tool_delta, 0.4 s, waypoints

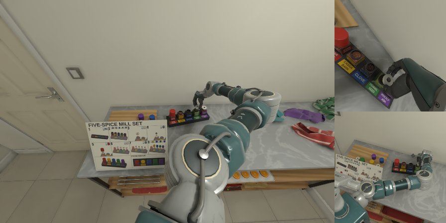R 234 582 641, 5 99 -15, -39 16 91, 29, tips 16 24 124, 24 69 125, 7 68 125, -10 43 56, -22 42 51. Base. Head -70 45. Camera 709, 0 71 71, 100 0 0

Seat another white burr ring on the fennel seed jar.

R502501512500500500485t500511498i499496499m500495498r500500500l501499501 B501500500 E504500
